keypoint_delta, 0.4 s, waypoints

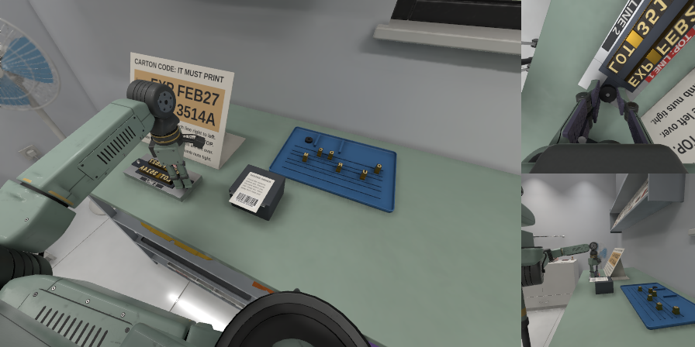R -226 452 410, 0 100 0, -15 0 99, 27. Base. Head 21 46. Camera 1319, 0 73 69, 100 0 0

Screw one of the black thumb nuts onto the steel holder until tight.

R502501500465500520535500481 B500500500
